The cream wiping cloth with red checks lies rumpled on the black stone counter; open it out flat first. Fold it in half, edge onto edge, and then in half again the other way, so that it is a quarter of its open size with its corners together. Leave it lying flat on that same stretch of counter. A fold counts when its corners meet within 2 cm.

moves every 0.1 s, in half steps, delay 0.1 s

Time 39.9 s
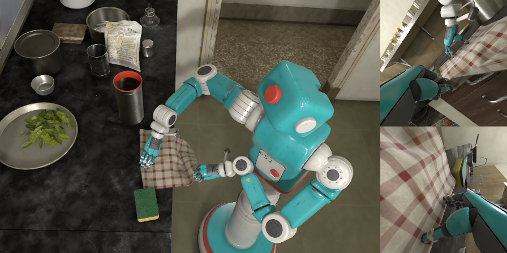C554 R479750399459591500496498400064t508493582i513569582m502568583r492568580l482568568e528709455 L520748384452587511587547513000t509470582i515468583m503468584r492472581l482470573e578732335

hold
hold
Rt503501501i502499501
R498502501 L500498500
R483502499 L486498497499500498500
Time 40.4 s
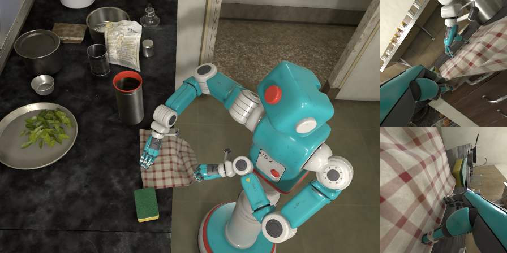C554 R479750399459591499496498400064t508493581i513569582m502568583r492568580l482568568e527708455 L520748384452587511587547513000t509470582i515468583m503468584r492472581l482470573e578732335

R466504495t503502501i502498501 L473500493498502497500
R453504491t503502501 L465500493
R448504492t503503501i501497501 L463498489501502497500
R448504492 L462498491500502496500e489494509
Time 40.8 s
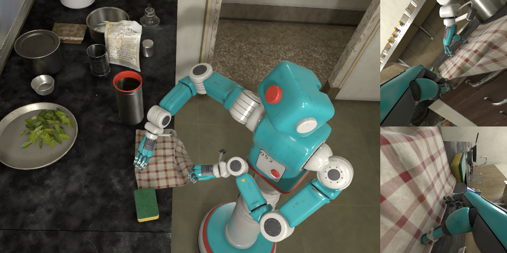C554 R472750397459591499496498400064t509492581i514569582m502568583r492568580l482568568e520704451 L514748382453588511588546512000t509470582i515468583m503468584r492472581l482470573e575730335

R448502494t502505502r500497500l500497502 L462498491498504497500
R450502502501502502500t501514503i500493502m500496500r500495500l500496502e471498471 L467498492
R457502503t501523503i500489503m500494500r500495500l500496502e487536475 L472498492499502498500
R466502495t502523502i500488503m500494500 L474498492
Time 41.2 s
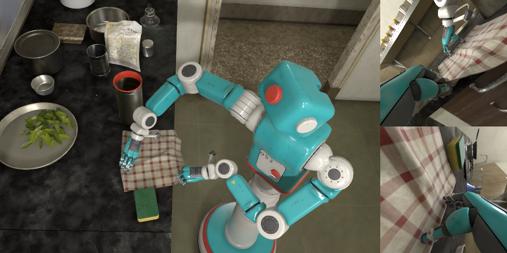C554 R460750396458591500495498400060t508497582i514568582m502566583r492564580l482565570e513703445 L506748380456589511590544509000t509470582i515468583m503468584r492472581l482470573e572728337

R461504493t503513501i500492502m500497500r500498500l500498501 L470498493499502498500
R454506493t503501500i500496501r500498500l500498501 L466498490500502496500
R454506490t502494500i501499500m500501500r500498500 L467500492500502496500
R462506491501500497500t502492499i501501499r500498500 L470500493499502498500e480478505
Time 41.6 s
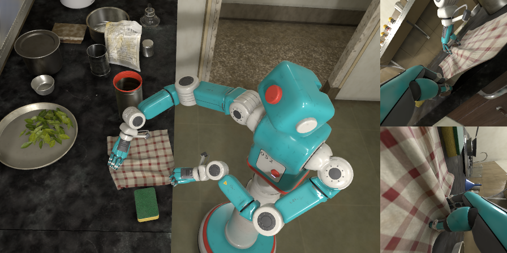C554 R451749395458591500495497400041t508511584i513562584m502562583r492562580l482562571e510711436 L499748379458590511591541508000t509470582i515467583m503468584r492472581l482470573e568725339

R476506496t502493499l500499500 L484498496e486482499
Rt502494499i500502499m500501500
Rr500499500l500499500
hold
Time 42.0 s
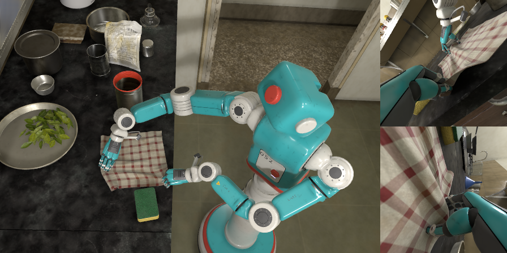C554 R447749394459591499496497400050t508504583i513563584m502563583r492560580l482561571e508712432 L495748378459590511591541507000t509470582i515467583m503468584r492472581l482470573e566722339

Rt502497500i501501499
R503502501t502499500i501500500
R503484501t502506500i501497500m500498500
R505468497t502514500i500493500m500496500
R513464483500508496500t502522498i500489500m500493500 L504498500
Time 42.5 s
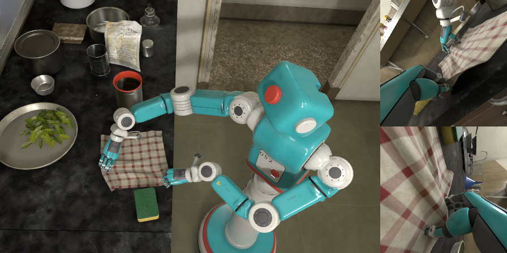C554 R447748394459591500496498400046t510505583i514560585m502562583r492559580l482560571e508710433 L495748378459590511591541507000t509470582i515468583m503468584r492472581l482470573e566723339

R521474466497516488500t502520496i500490498m500493499r500498500l500498501
R519486463497518488500t500499500i500503498m500491500r500489500l500487501
R513496478498510492500t499495500i500497497m500489500r500488500
Rt499493501i500497498r500491500
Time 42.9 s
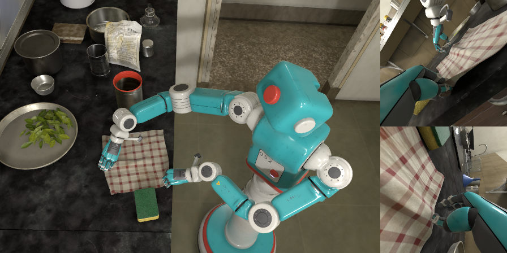C554 R449744387466594502486497401022t511520582i514552584m502553583r492553580l482553573e507710432 L495748378459590511591541507000t509470582i515468583m503468584r492472581l482470573e566723338

R505498501i500494499r500495500
hold
hold
hold
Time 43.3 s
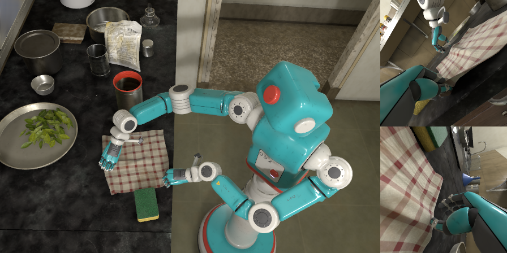C554 R450744387467594502485497401020t510516582i513546582m502546583r492546580l482547572e507710432 L495748378459590511591541507000t509470582i515468583m503468584r492472581l482470573e566723338

R504498500e502516487
Re503526482
Re505530478
Re505530478
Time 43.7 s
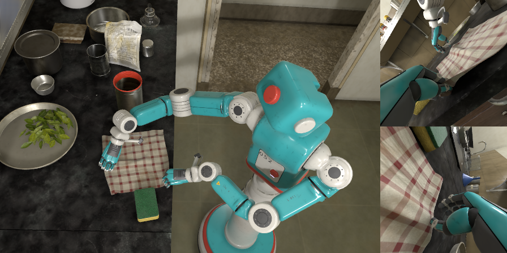C554 R450744387467594502486497401020t510516582i513546582m502546583r492546580l482547572e508714430 L495748378459590511591541507000t509470582i515468583m503468584r492472581l482470573e566722338

hold
hold
hold
hold
R510494508499508498500t500490500i500510500m500510500r500510500l500510500 L504498500t504475487i496515492m501509495r500499500l500499500
